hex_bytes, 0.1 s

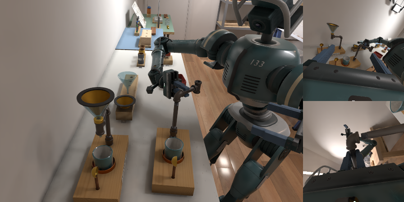R 143 421 751, 52 -12 -84, 7 99 -10, 16. L 293 324 453, -76 7 64, 64 -6 76, 110. Base. Camera 669, 2 53 85, 100 -3 0

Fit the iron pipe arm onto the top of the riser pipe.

80180E803800800800FFF800800800800800800000800800800
